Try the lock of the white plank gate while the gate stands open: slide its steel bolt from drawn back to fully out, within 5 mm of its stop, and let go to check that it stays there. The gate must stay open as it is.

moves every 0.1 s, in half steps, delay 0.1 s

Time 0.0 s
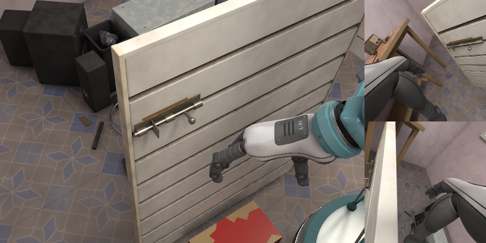C553 R533616424500600500401500512096t515488623i521606624m504606625e623589443 L534627325500600500599500488096t515512623i521394624m504394625e613600278

hold
R500498500 L500504500e505506507
Re495510503 L500512500e511518518
Re493518505 L500522500e515528526
Re491522504 L500526500e515532527
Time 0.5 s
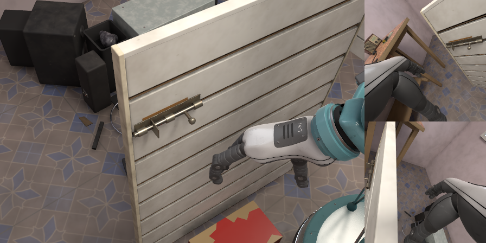C553 R533616424500600500401500512096t515488623i521606624m504606625e623590444 L535629325500600500599500488096t515512623i521394624m504394625e614602280

R500500500e491518504 L500522500e513528525
R500500500e493512503 L500512500e511518525
Le509508518
hold
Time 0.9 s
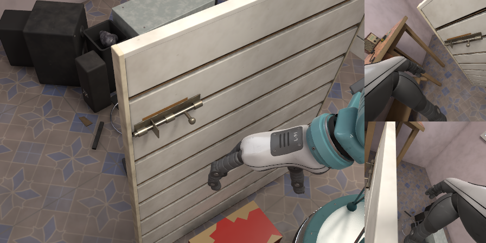C553 R533616424500600500401500512096t515488623i521606624m504606625e621594444 L534633325500600500599500488096t515512623i521394624m504394625e617607285

hold
hold
hold
Le482494466
Le462486435
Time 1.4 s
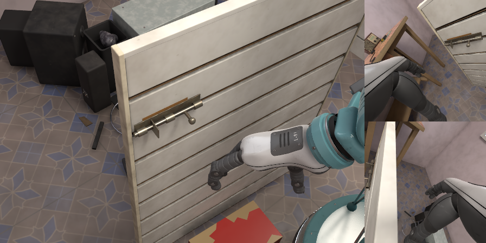C553 R533616424500600500401500512096t515488623i521606624m504606625e621594444 L535633325500600500599500488096t515512623i521394624m504394625e618608287

Le452480423
L500500500e449474427
Le446468432
Le447462438
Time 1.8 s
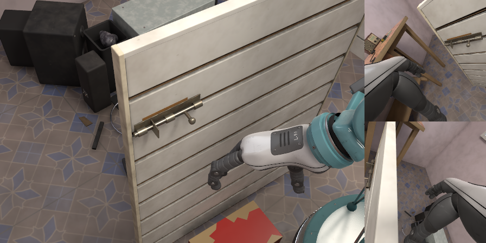C553 R533617424500600500401500512096t515488623i521606624m504606625e621594444 L534633325500600500599500488096t515512623i521394624m504394625e609604272

Le446458444
Le447454451
Le447450457
Le448448463
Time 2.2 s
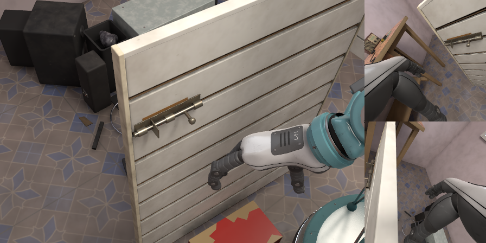C553 R533616424500600500401500512096t515488623i521606624m504606625e621594444 L534633325500600499599500488096t515512623i521394624m504394625e598595260

Le449448469
Le452446476
L500500502t500498501i500502501m500503500e456450483
L496504509506496501500t500492501i500508501m500508500e474474497
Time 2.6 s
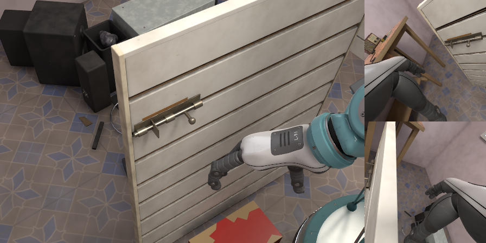C553 R533616424500600500401500512096t515488623i521606624m504606625e621594444 L534633325500600500599500488096t515512623i521394624m504394625e587584254

L494508519512490502500t500489501i500511501m500512500e494502509
L489512533520482504500t500488500i500512500m500512500e505522524
L485518542523476507500t500488500i500511500m500512500e512530531
L484522548527474507500t500488500i500511500m500512500
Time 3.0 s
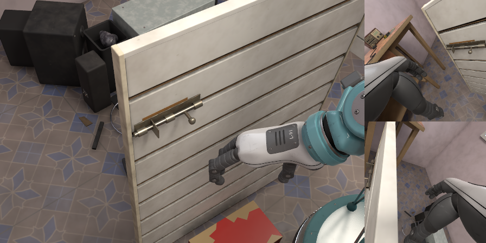C553 R533616424500600500401500512096t515488623i521606624m504606625e621594444 L533635330497599510600503498075t515499624i521408625m504408625e584583255

L484522548527474507500t500486500i500512500m500512500
L485522546527474507500t500488500i500511500m500512500
L485522546527476509500t500497500i500502500m500501500
L483522545527474509500t501484498i500510499m500505499
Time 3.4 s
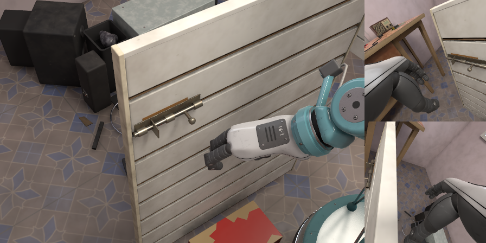C553 R533616424500600500401500512096t515488623i521606624m504606625e621594444 L529639341488595528598507518046t515484624i521423626m504423625e588590263

L483524545525474509500t500498500i500504500m500504500
L483524545525474507500t500499500
L485526546527474507500t500491498i500508498m500504499e518522555
L483526545527474509500t500501500i500499500m500501500
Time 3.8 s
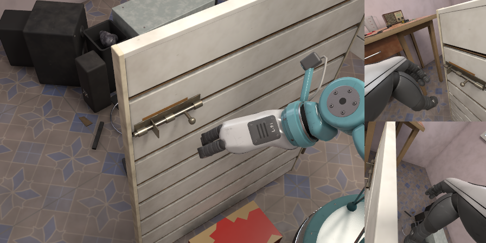C553 R533616424500600500401500512096t515488623i521606624m504606625e621594444 L525644351477588542592507537037t516479624i521427625m504426625e592596274

L483528545527474509500i500498500
L483528544527474507500
L483530542525476507500
L485524534521480506500
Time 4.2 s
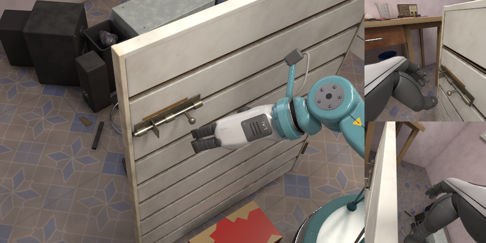C553 R533616424500600500401500512096t515488623i521606624m504606625e621594444 L520650361463577552583503555037t515479624i521427625m504427625e596600287

L489520522515486505500
L494510511508492502500
hold
hold
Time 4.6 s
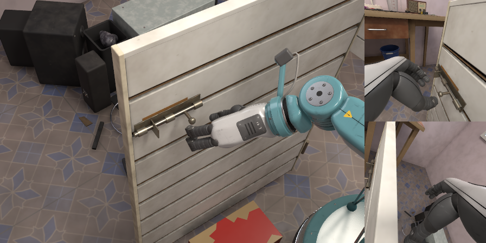C553 R533616424500600500401500512096t515488623i521606624m504606625e621594444 L518653365456571555578500563037t515479624i521427625m504427625e598600297

hold
L493510513t500495500i500504500m500505500
L487520526t500489500i500510500m500511500e478484536
L483524533500500502500t500489500i500511500m500511500e470474547
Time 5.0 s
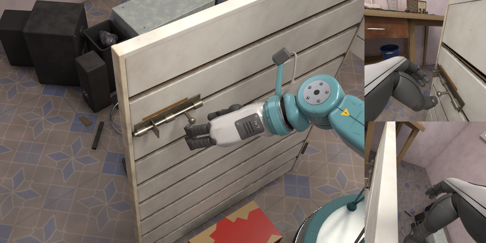C553 R533616424500600500401500512096t515488623i521606624m504606625e621594444 L517654366456571555578500563035t516478624i521428625m504428625e597600298

L482524529t500496499i500502499m500501499e471470551
L485522524t501484495i499510497m500505498e480472551
L489518516t499498500i500502500m500502500e487478542
L492512511m500503501e492484529
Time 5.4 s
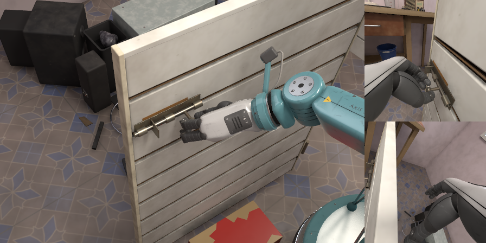C553 R533616424500600500401500512096t515488623i521606624m504606625e621594444 L514659373455570555578500563010t516464622i521440624m504438624e592594309

L493508505t500500501i500499500m500499500e494490517
Lt502481493i499512496m500507497e496494509
Lt504469486i499520492m500511495
Lt500503501i501495502m500498501
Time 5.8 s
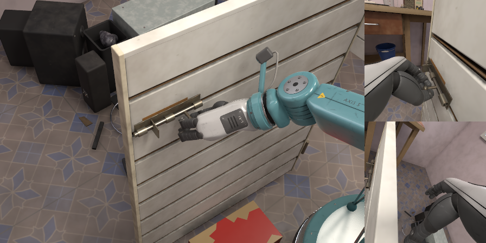C553 R533616424500600500401500512096t515488623i521606624m504606625e621594444 L513661374456570555578500562002t516460622i520444623m504443623e590592313

Lt501496499i501500500m500497502
Lt502488496i500506498m500499501
L496500497t503478490i499513494m500506497
L491500492t504470484i499517492m500508496
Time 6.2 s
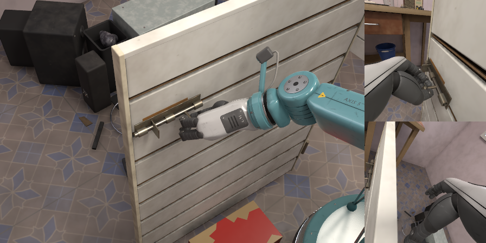C553 R533616424500600500401500512096t515488623i521606624m504606625e621594444 L513661374456570555578500562002t515460622i521443624m504443624e590591313

L482500486t505469482i499518491m501507496
L472498478t506467481i499520490m501507497e482486498
L465498473i500518492m500505499e478484498
L459496469t506466481m500503500
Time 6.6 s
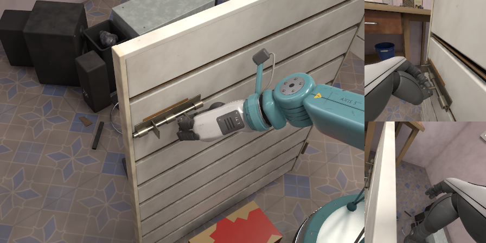C553 R533616424500600500401500512096t515488623i521606624m504606625e621594444 L511661373456570556578500562000t514460622i519447622m505449621e589590314

L461496470t507465480
L461496470i503516492
L465496473
L471494474t506467480m500504497
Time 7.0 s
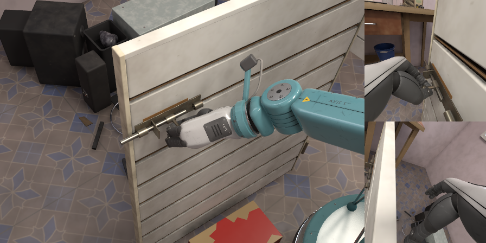C553 R533617424500600500401500512096t515488623i521606624m504606625e621594444 L505661370456570556578500562000t515458622i517447622m505449622e587588316

L474494478t506468481i502517491
L472492476
L474492476m500502499
hold
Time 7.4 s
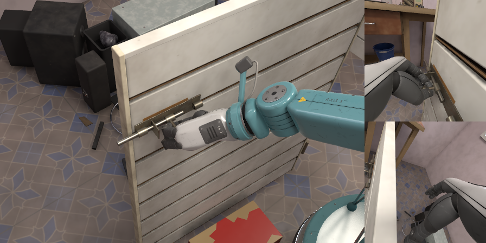C553 R533616424500600500401500512096t515488623i521606624m504606625e621594444 L504661369457570556579499562000t514461623i522449622m504452620e586586318

Li498514492
hold
hold
L485494483t503481492i500507496
L492494488t501500500i501500500m500500499
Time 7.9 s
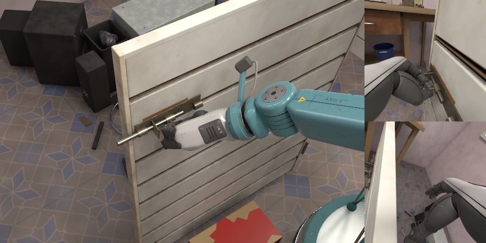C553 R533616424500600500401500512096t515488623i521606624m504606625e621594444 L504661369457570556579499562000t514462623i520450622m504452620e586586318

L499494494t500501500i501499500m500499500
L506496501t501500499i500498500m500498500
L509498506t501499499i500497500m500498500
L509498508t501500499i500497500m500498499
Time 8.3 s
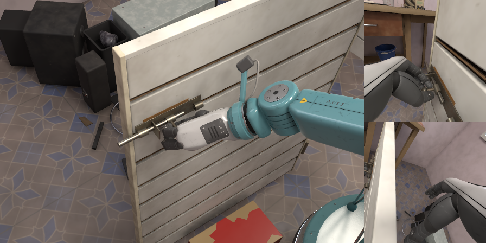C553 R533616424500600500401500512096t515488623i521606624m504606625e621594444 L504661369455571555578501563002t513466623i521448622m504449621e586587316

L507494504t501509500i501488502m500489501
L511488498t501514501i500478502m500480502
L515480487t501518501i500474502m500473502e492520437
L519474475t501517501i499480501m500476501e493520423
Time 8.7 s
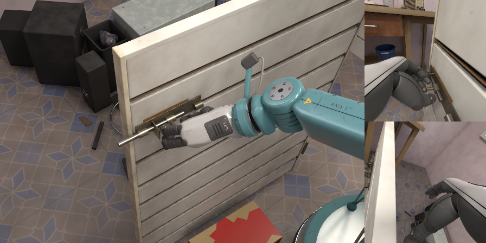C553 R533617424500600500401500512096t515488623i521606624m504606625e621594444 L506659369455570555578500563029t515475623i522430624m504432623e586589312

L526464462i499488501m500489502e496520407
L530456451i500492500m500498501e500518398
L535454446i500501500m500502501e506512401
L535454446e508504412
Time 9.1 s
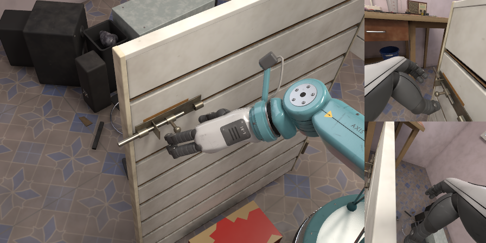C553 R533617424500600500401500512096t515488623i521606624m504606625e621594444 L512651360455571555578500563060t515489624i521413625m504416625e586593293

L529462455
L521472467
L509486484i500501500
L503496496
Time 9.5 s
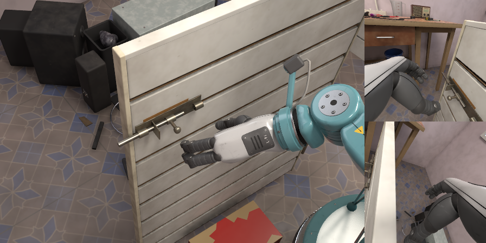C553 R533616424500600500401500512096t515488623i521606624m504606625e621594444 L518643352455571555578500563058t515490624i521416625m504417625e587594278

hold
hold
L500500500
hold
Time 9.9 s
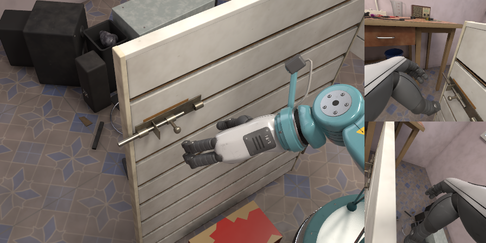C553 R533617424500600500401500512096t515488623i521606624m504606625e621594444 L518643352455571555578500563058t515490624i521417625m504417625e588594277

hold
hold
hold
hold
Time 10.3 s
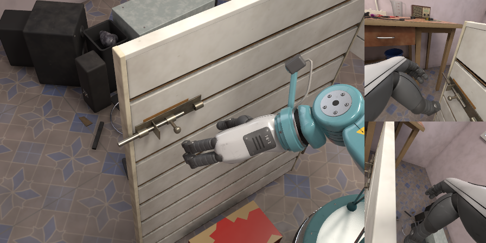C553 R533616424500600500401500512096t515488623i521606624m504606625e621594444 L518643352455571555578500563058t515490624i521417625m504417625e588594277

done
